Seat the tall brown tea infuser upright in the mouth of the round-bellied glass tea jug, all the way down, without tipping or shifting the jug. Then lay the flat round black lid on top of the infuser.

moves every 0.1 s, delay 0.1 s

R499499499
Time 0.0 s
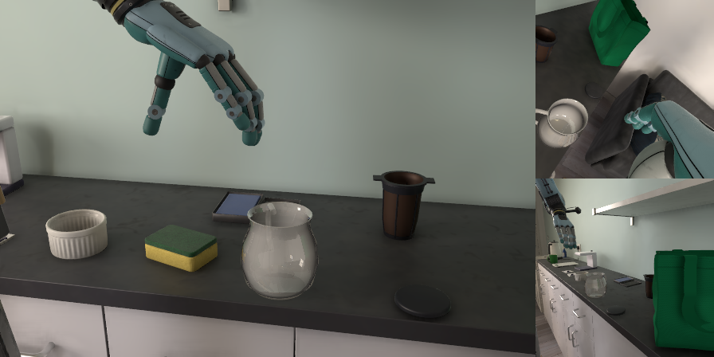C520 R483537398500600500598500482096t515488623i521606624m504606625r487607622l472604602e474414340

hold
Ri501500500r500489501l500498501
Ri502500500m501500500r500458494l502476507
Rm502500500r502436467l506446496
Rm502500500r503449447l507439468
Ri501500500r502476456l504462454
Rl502488463
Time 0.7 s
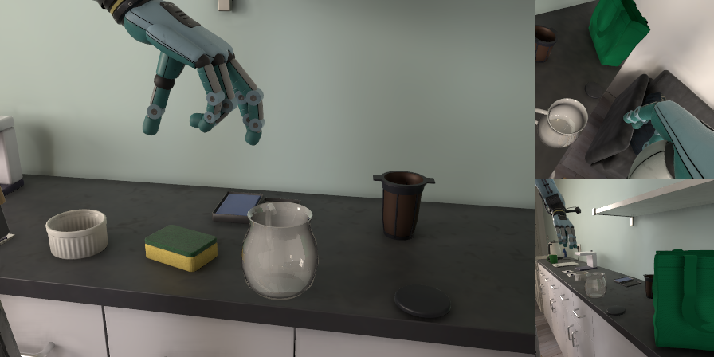C520 R483537398500600500598500482096t515488623i523606624m506606625r489543591l477550598e474414340

Rl500500483
R500500500i500498501r500501495l501500494
R504501503500498501500t500504501i500493501m500496500
R510503507500495503500t500507501i500493501m500493500
R519505513501490506500t500510501i500495500m500490500
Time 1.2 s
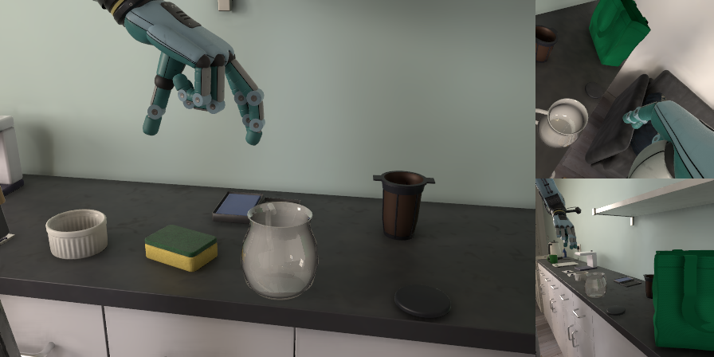C520 R484537398500600500599500483096t515489623i524603625m506606625r490540567l479539560e474414340

R527507518501486509500i500496500m500495500
R533509521501483510500t500502500i500499500m501500500
R537510523502481510500t500510501i500494501m500495500r500500499l500501499
R539511523502480508500t500501500i500499500m500498500r501500500l500501500
R542511522503480507500t500499500r501500500l500500501
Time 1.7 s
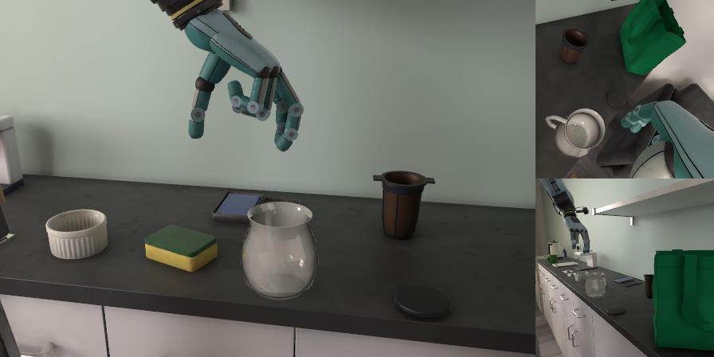C520 R495541407487599499599513504082t515499625i524596626m507597625r490540566l479539559e485417338

R544513520503480506500r500500501
R546514518503479505500r499500500
R547516518504479503500
R547518518505479502500
R545519521505479501500e535527499
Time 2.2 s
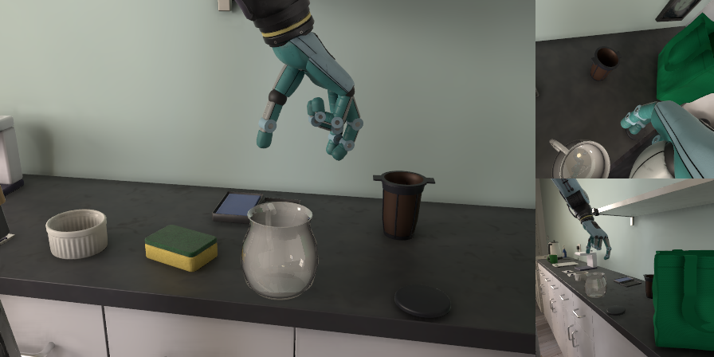C520 R514547416479598496591521535082t515498625i524595626m506595625r490540566l479539560e501425336

R543519525505479500500e535531501
R540518530506479498500
R538518532506479497500
R535516535506479497500
R533515537505479496500
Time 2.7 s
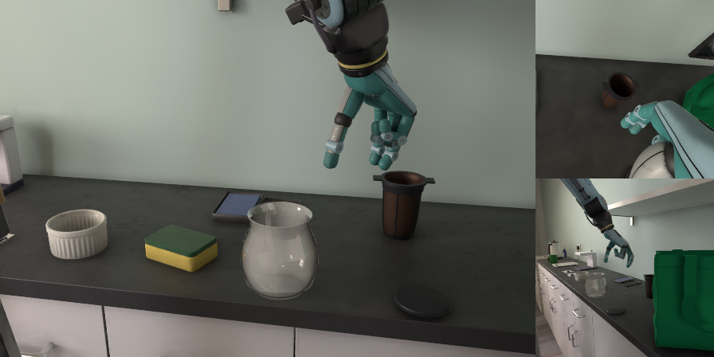C520 R533555428480598496575518564082t515498625i524595626m506596625r490540566l479539560e517440337

R532514539505480495500
R529513540505480493500
R527512541505481492500
R525510541504481491500
R522509537503483491500
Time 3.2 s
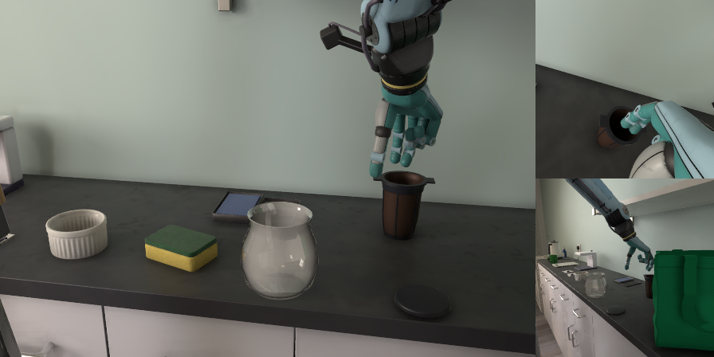C520 R548562446489599498552508585082t515498625i524595626m506596625r490540566l479539560e530461340

R517507530503486491500
R511505520502491494500
hold
hold
R499499500501500499500
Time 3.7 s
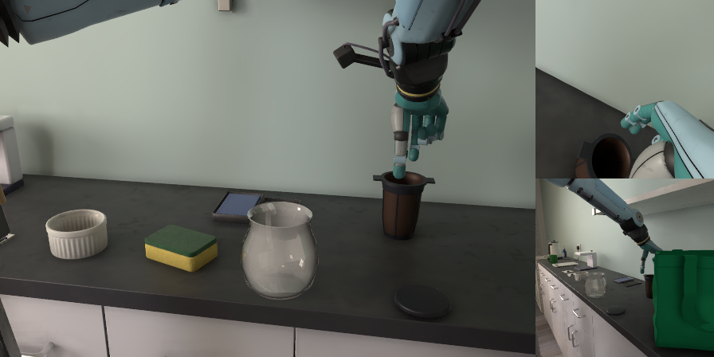C520 R556565458499600499535501594082t515498625i524595626m506596625r490540566l479539560e533476345

hold
hold
hold
R498504499
R498511499
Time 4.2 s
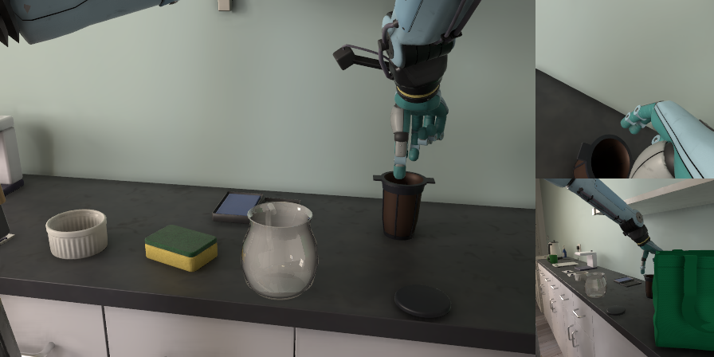C520 R556565458500600500535500594082t515498625i524595626m506596625r490540566l479539560e533476345

R498516499
R499515499500499500500e499507505
R499509499e499504504
R500504499e499502503
Re500501501
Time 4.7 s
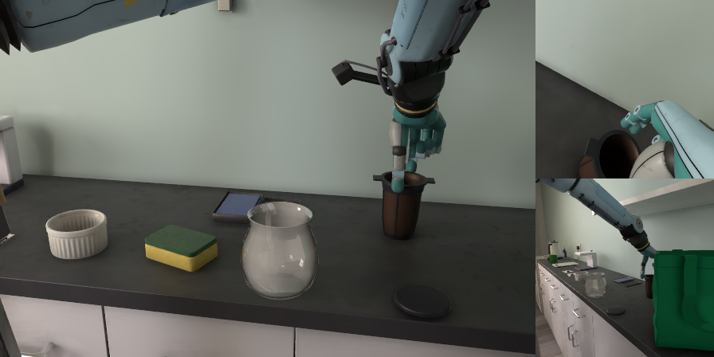C520 R555571458500600500534500594082t515498625i524595626m506596625r490540566l479539560e533478347

hold
hold
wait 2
R498498499
R498497498
hold
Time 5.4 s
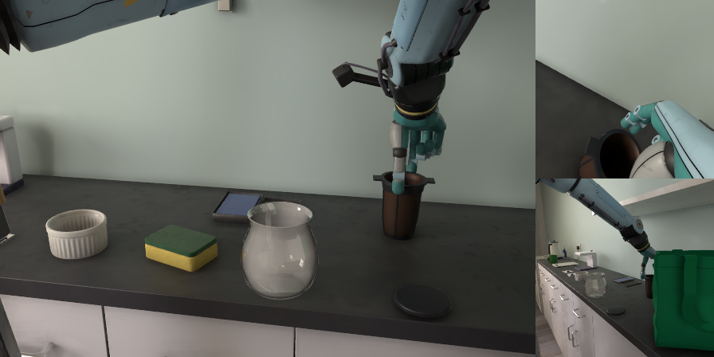C520 R555572458500600500534500594082t515498625i524595626m506596625r490540566l479539560e533478347

R499498499
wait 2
R499500499t500503500i500497500m500497500
R499501499t500504500i500496500m500495500
Rt500504500i500496500m500495500
Rt500504500i500496500m500495500
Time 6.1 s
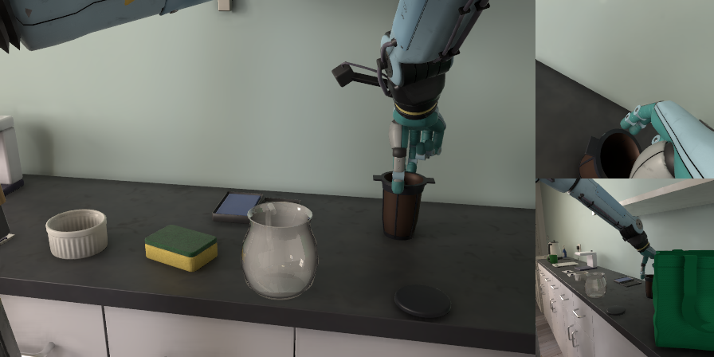C520 R555572458500600500534500594077t515501625i523593626m506593625r490540566l479539560e533478347

Rt500504500i500496500m500495500
Rt500504500i500496500m500495500
Rt500504500i500496500m500495500
Rt500504500i500496500m500495500
Rt500504500i500496500m500495500
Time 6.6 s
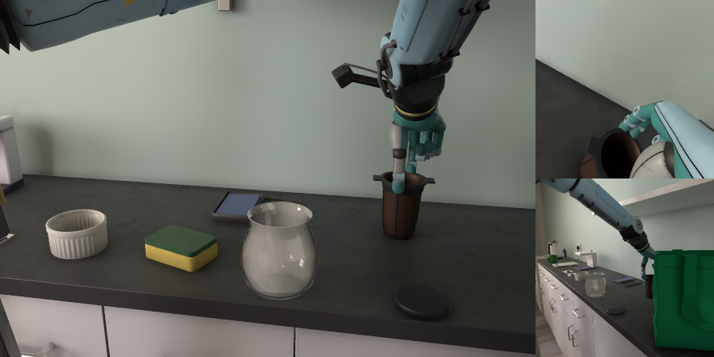C520 R555572458500600500534500594064t515506625i523587626m506585625r490540566l479539560e533478347

Rt500499500i500495500m500499500
Ri500495500
R498497499i500495500m500501500
R495491496t500505500i500500499m500498500l500500499
R490484492t500510500i500499500m500496499r500500498l500500498
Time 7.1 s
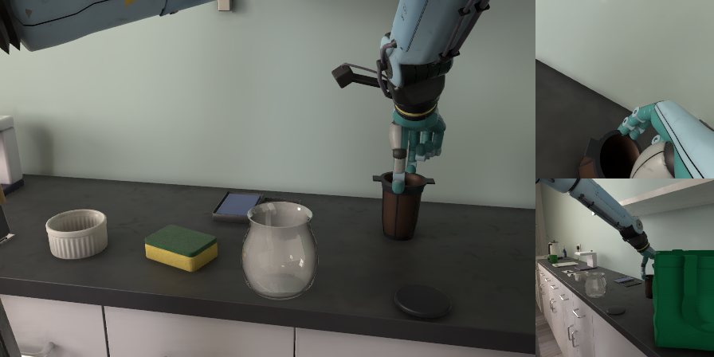C520 R555572458500600500534500594061t515505625i524581626m506583625r490540566l479539560e533478347

R479476483t501515500i500497500m500494499r500500497l501500497
R468471474500499500500t501512500i500495500r500500497
R460466469501498500500t501512499i499493499m500493499r500500497l501501497
R458463468501498499500t500511499r500500497
R458461469500498499500r500500497l501500498
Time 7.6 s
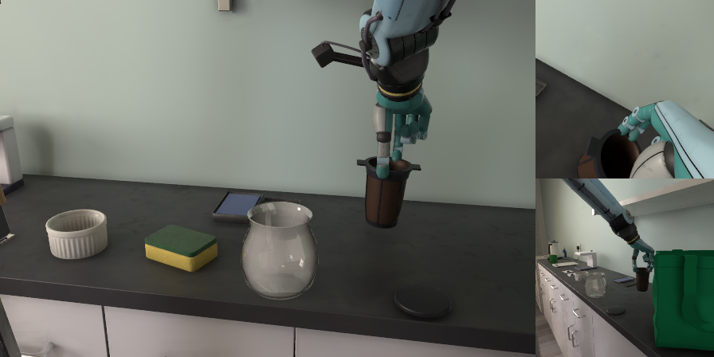C520 R546562450500600501533499594058t515509625i524582625m506583625r490540563l479539557e530462341

R459460469500498498500i500495500r500500497l500500498
R460460469
R458461468499498498500r500501497l500500498
R456468467499498499500
R454476464499497500500r500501498l500501498
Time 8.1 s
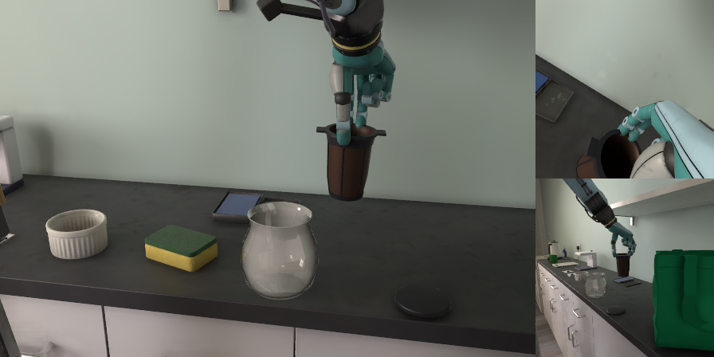C520 R528545436503600502531497595058t515508624i524581625m506582625r490540559l479540553e518437332

R454488462499497501500
R455499463499498502500
R462507468498498503500t501512499r500501499l500501499
R471509476
R483506486499499502500
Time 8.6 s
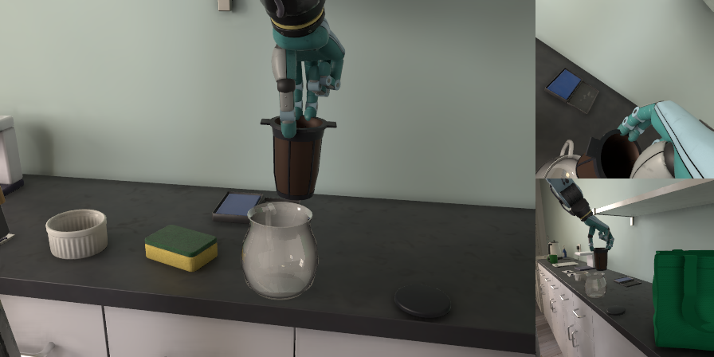C520 R509540420502600501528499596058t515508624i524581625m506582625r490541557l478541551e510424322

Rr499502499
hold
hold
hold
hold
hold
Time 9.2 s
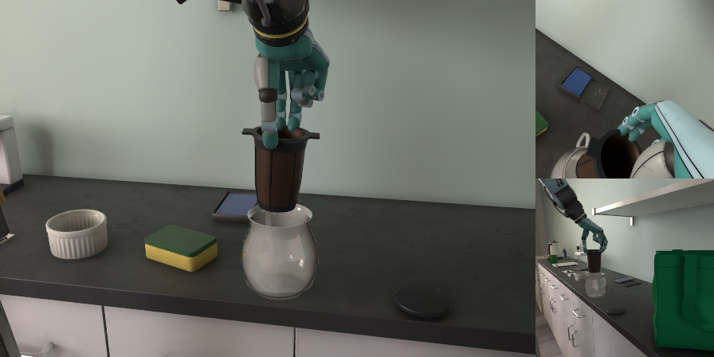C520 R505542417500600500527500596058t515508624i524581625m506582625r489543556l478542551e511424321

hold
R499500500
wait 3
R499505499499500498500
R498511498498500496500
R497522498499500496500e519520508
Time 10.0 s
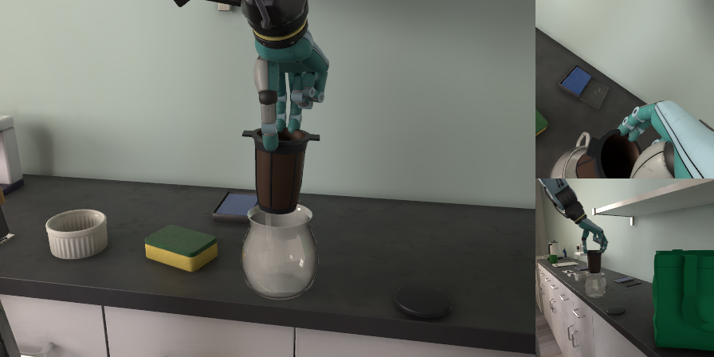C520 R505543416501600499527501596058t515508624i524581625m506582625r489543556l478542551e511425321

R498531499e528530509
R499538499500500499500e533538510
R499540500e531540511
R498536500e527537510
R499531500
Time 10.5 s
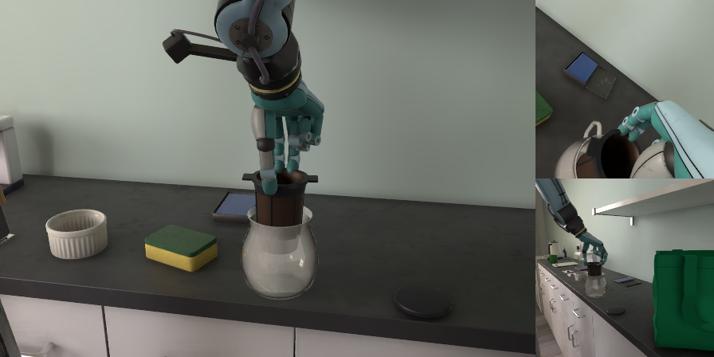C520 R505558416504600498527501596058t515508624i524581625m506582625r489543556l478542551e522437326

R499522499
R499515499
R499507499
hold
hold
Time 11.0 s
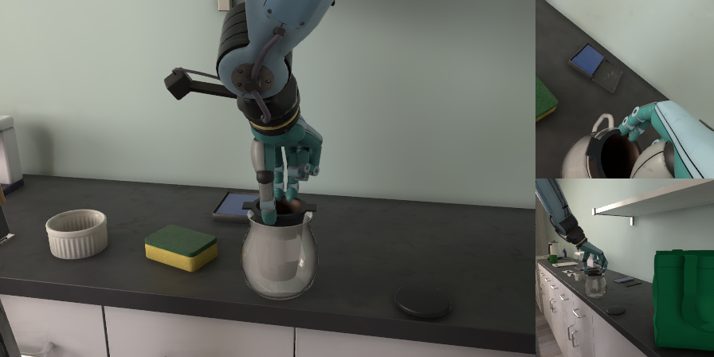C520 R505567416504600498527501596058t515508624i524581625m506582625r489543556l478542551e528447329

hold
Rt501506500i499497500m500497500
Rt501500500i500499500m500499500
R499498500t500499500i500501500m500501500
R499497500
Rt499500500i500502500m500501500
R499496499t500499500m500501500
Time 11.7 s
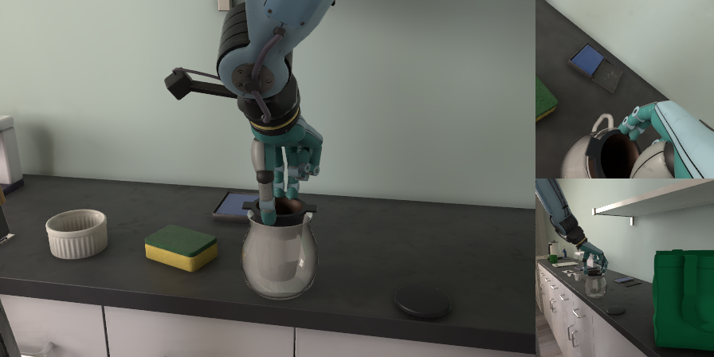C520 R505566416504600498527501596061t516506624i524582625m506583625r489543556l478542551e528447329

R501489499t500495500i500505500m500505500
R505483498500501500500t500493500i500509500m500509500r500499502l500499501
R521484494501505499500t499491500i500512500m500511500r500498506l501498505
R537490490502510499500t499490500i500512500m500511500r500498504l501499504e505495480
R551499486502515500500i500508500m500508500r500498507l501499506e514506477
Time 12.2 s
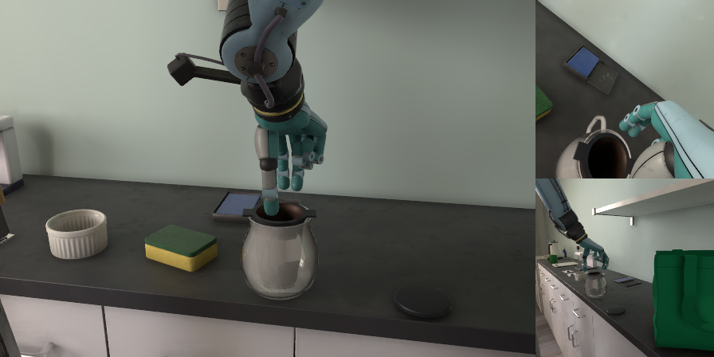C520 R507562416504600498528500596077t515500624i524592626m506592626r490542558l478541552e526443327

R555507486503518500500t500497500
R555516487503519500500r500499505l500499504
R553523488503519500500
R549531489503518500500e524536491
R544537490502518501500e525542493
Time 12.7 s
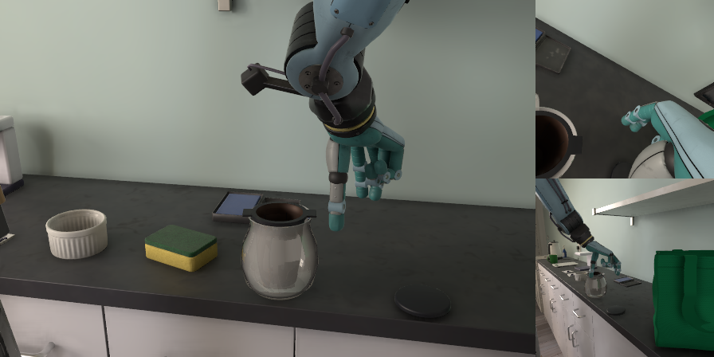C520 R531566411504600501552497585091t515493624i524600626m506600626r490540566l478539559e533449319

R540542489501517502500l501500500
R535542489499516502500
R527536491498513502500
R519527493498509502500
R510515496499505501500
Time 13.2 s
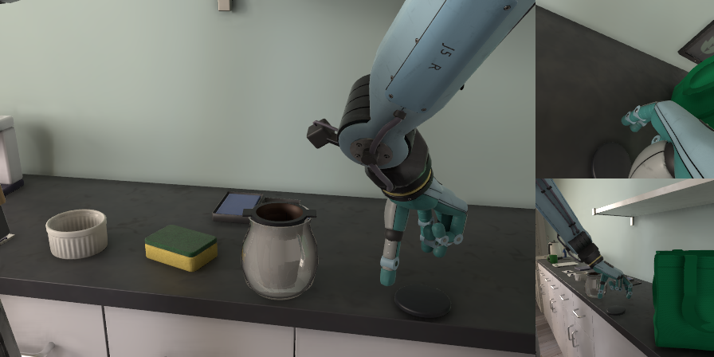C520 R549584406501600501572498569091t515493624i524600626m506600626r490540566l479539560e542466318

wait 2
R499499500500500500500
hold
R499500499t500502500i500499500m500499500
R499504499t500504500i500496500m500496500
R499509498t500504501i499498500m500498500
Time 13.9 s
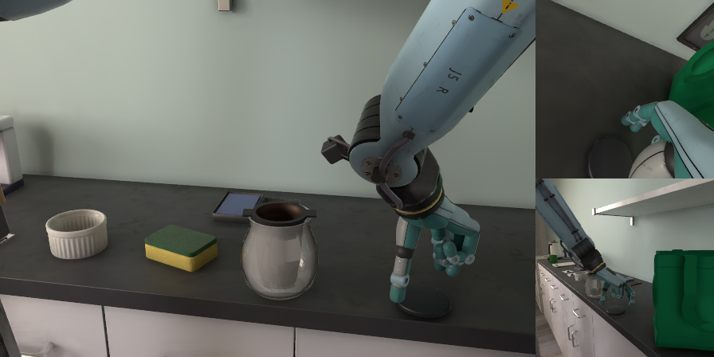C520 R552588405500600500575500566091t515494624i524600626m506600626r490540566l479539560e543469319

R499512498t500501500
R499512499i500501500e505513498
R499510499t500504500i500498500m500498500r500500499
R499507500t500499500i500499500m500499500r500501500
R499504500t500501500
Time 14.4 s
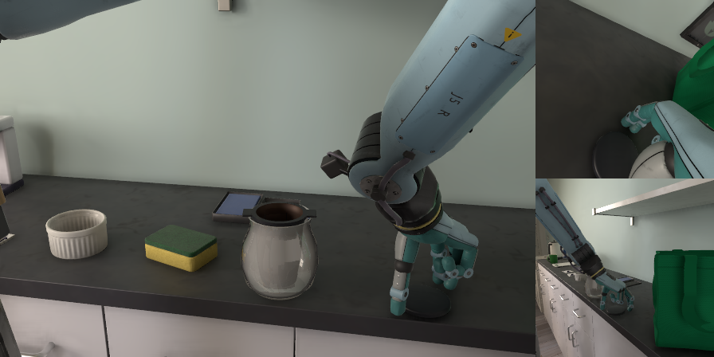C520 R552593405500600500575500566085t515497625i524597626m506597626r490540566l479539559e545473319

Rt500505501i500498501m500497500r500500499l500500499
Rt500499500i500501500m501500500r501500500l500500501
R499500499500500501500t500503500i500498500m500498500r500500499l500500499
Rt500506500i500496500m500495500r500500497l500500498
Rt500510501i500495500m500494500l501500497
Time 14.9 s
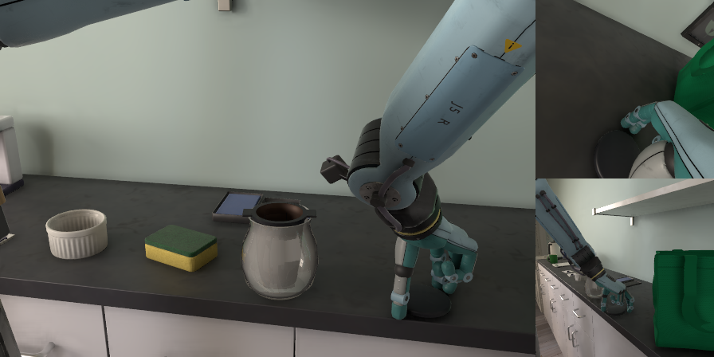C520 R552594405500600500575500566081t515499625i523596626m506596625r490540565l479539560e545475319

Rt500497499i500501499m500499500r500500502l500500501
Rt500497499i500500499m500497500r500500503
Rt500498499i500497500m500495500
Rt500502499i500495500
Rt500504500i500494500m500495500
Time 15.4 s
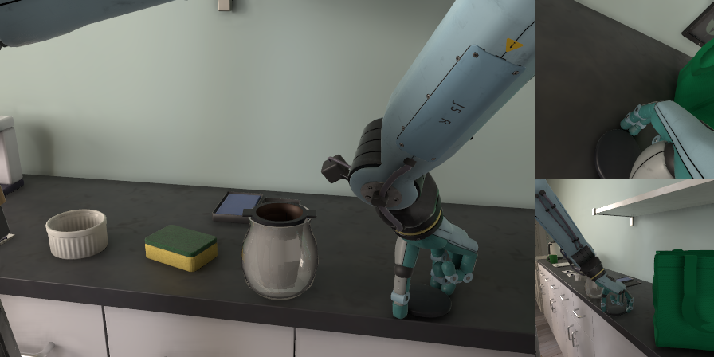C520 R552594405500600500575500566075t515502625i523592625m506592625r490540566l478539559e545474319

Rt500504500i500496500m500495500
Rt500505500i500495500m500495500
Rt499500500i500499500m500495500
Rt500499500m500499500
Rt501505500i500498500m500498500
Rt501511500i500496500m500497500r500500497l501500498
Rt501514500i500494500m500495500
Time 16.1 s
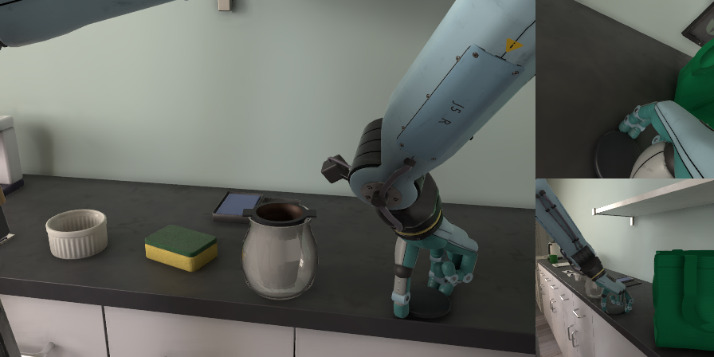C520 R552594405500600500575500566067t515505624i524587625m506587625r490540566l478539559e545474319

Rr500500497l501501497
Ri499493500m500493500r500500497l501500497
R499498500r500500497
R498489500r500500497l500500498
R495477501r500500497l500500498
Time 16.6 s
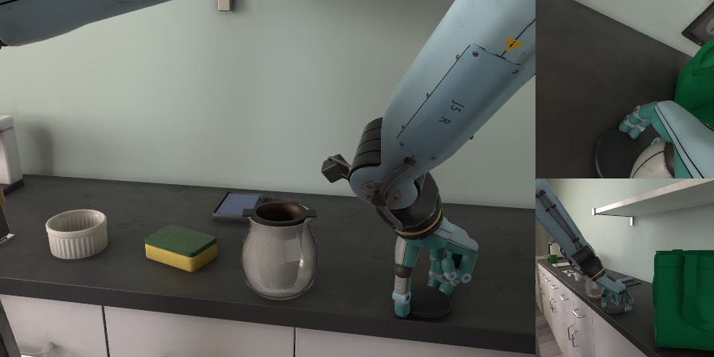C520 R552594405499600500575501566064t515507624i523586625m506587625r490540561l479539555e545474319

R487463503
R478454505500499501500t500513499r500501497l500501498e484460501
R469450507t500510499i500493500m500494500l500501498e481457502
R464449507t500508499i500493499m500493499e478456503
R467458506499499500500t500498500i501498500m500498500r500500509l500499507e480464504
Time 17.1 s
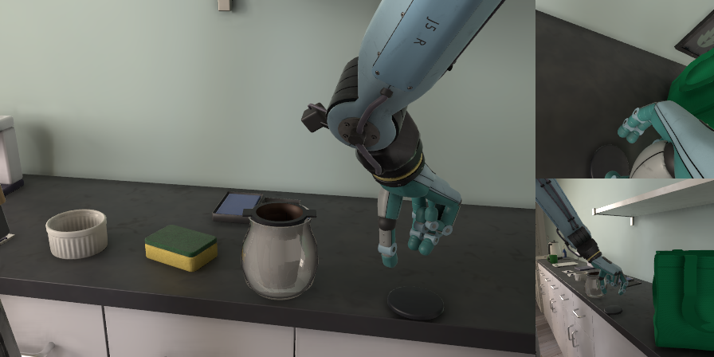C520 R543577407499600500575501566041t515521624i523577625m506578625r490541557l479540552e540461319

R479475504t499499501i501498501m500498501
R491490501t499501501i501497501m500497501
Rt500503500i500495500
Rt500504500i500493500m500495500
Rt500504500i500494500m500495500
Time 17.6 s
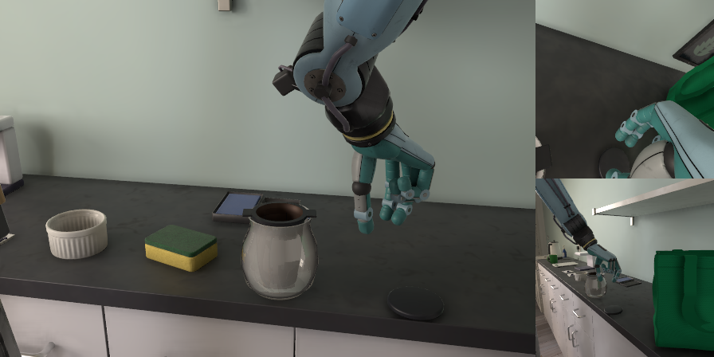C520 R537568408499600499574501567034t515523624i524571626m506573625r490541566l478539559e534451319

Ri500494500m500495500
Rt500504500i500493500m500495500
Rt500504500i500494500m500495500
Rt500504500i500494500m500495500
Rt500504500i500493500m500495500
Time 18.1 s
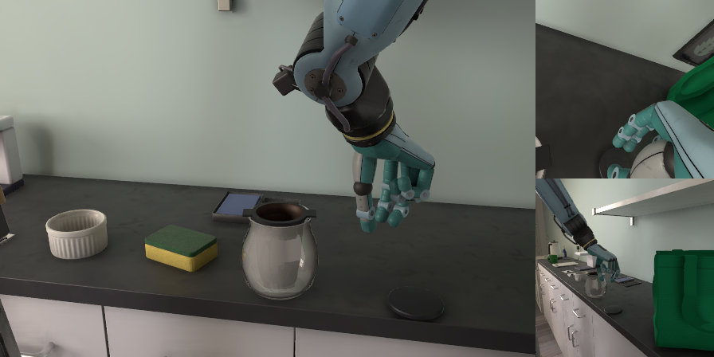C520 R537568408499600499574501567019t515529624i524561626m506565625r490541566l478539559e534451319

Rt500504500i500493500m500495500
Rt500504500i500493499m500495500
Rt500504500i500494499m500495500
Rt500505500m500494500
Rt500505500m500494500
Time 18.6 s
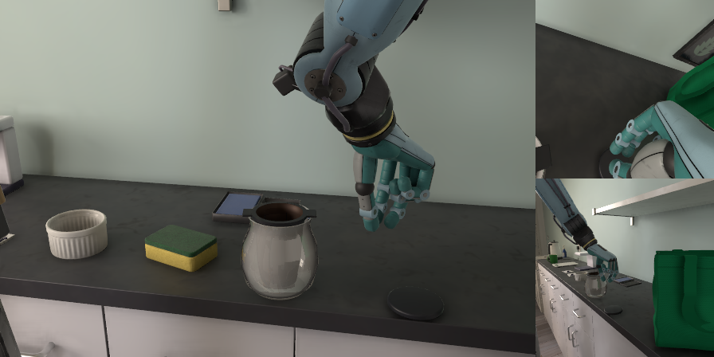C520 R537568408499600499574501567005t515535624i524552625m506557626r490541566l478539559e535451319

Rt499500500i500507500m500502500
R503502498500503500500t500495500i500511500m500508500
R507505497500505500500t500491500i500514500m500511500
R510508496500508499500t500489500i500513500m500511500
R511509496500509499500t500488500i500512500m500511500
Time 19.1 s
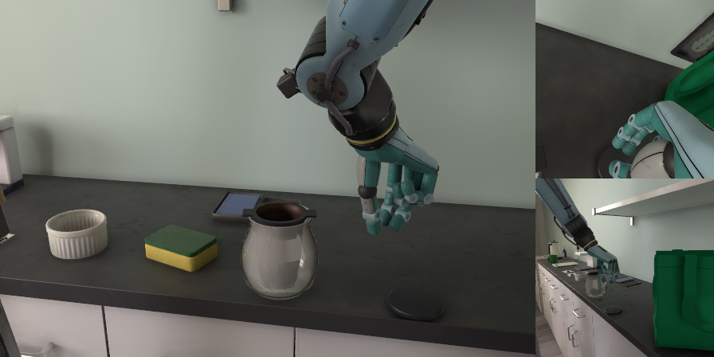C520 R538569407499600499577502564016t515531624i524563625m506563626r490541566l478539559e535452320

R511511496500510499500t500488500i500511500m500511500
R511512495500510500500t500488500i500511500m500512500
R510513495500510500500t500488500i500511500m500511500
R510513496500510499500t500488500i500511500m500511500
R509514497500510499500t500489500i500511500m500511500
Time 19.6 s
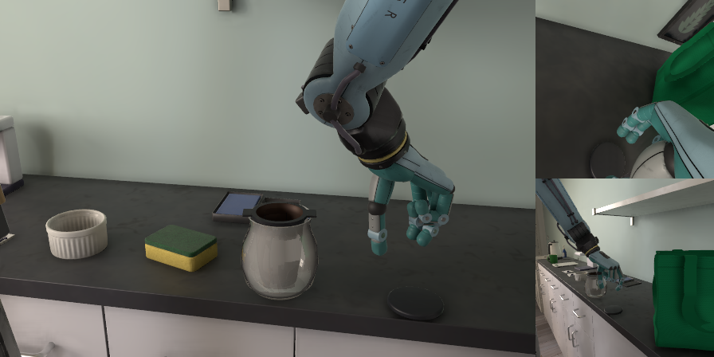C520 R544575406499600499586501552052t515513625i524580625m506581626r490541566l478539559e537456322

R508514497500510499500t500489500i500511500m500511500
R506515496500510500500t500489500i500511500m500511500e506517505
R506515496500510500500t500491500i500508500m500508500
R505516497500510500500t500495500
R504516497500509499500
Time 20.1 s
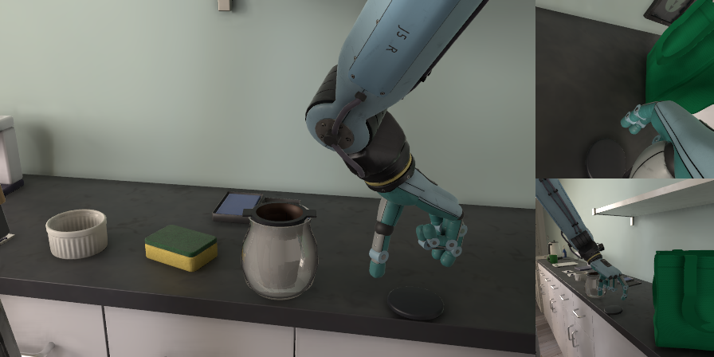C520 R547582404499600500593501538084t515497625i524597625m506596626r490541566l478539559e539463324

R504514498500509499500
R503512498500507499500
R501507499500505500500
hold
hold
